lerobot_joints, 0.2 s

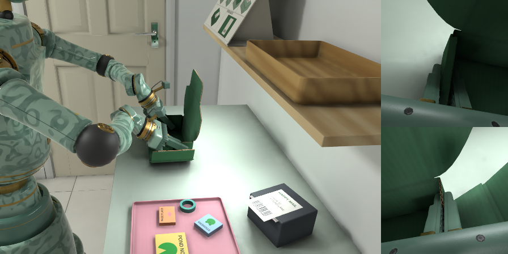R joints 78 37 -97 113 33 -99 129, 585 -151 850, 86 -10 -49, -11 -99 0, 2. L joints 73 23 -80 101 57 -97 102, 583 57 832, 62 -5 -78, -8 -100 -1, 13. Torso joints 253. Base. Camera 373 -1041 1366, 23 87 -43, 97 -24 3
{"right_j1.pos": 77.8, "right_j2.pos": 36.5, "right_j3.pos": -97.0, "right_j4.pos": 113.5, "right_j5.pos": 32.7, "right_j6.pos": -98.5, "right_j7.pos": 128.6, "right_grip.pos": 2, "left_j1.pos": 73.1, "left_j2.pos": 23.3, "left_j3.pos": -80.4, "left_j4.pos": 101.3, "left_j5.pos": 57.0, "left_j6.pos": -96.6, "left_j7.pos": 101.7, "left_grip.pos": 12, "t1.pos": 253.0, "forward.pos": 0.0, "left.pos": 0.0, "turn_left.pos": 0.0}

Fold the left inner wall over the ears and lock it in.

{"right_j1.pos": 78.2, "right_j2.pos": 36.6, "right_j3.pos": -96.4, "right_j4.pos": 112.7, "right_j5.pos": 38.2, "right_j6.pos": -96.4, "right_j7.pos": 126.1, "right_grip.pos": 0, "left_j1.pos": 73.2, "left_j2.pos": 23.2, "left_j3.pos": -80.3, "left_j4.pos": 101.2, "left_j5.pos": 57.2, "left_j6.pos": -96.7, "left_j7.pos": 101.6, "left_grip.pos": 11, "t1.pos": 252.1, "forward.pos": -0.1, "left.pos": -0.1, "turn_left.pos": 0.0}
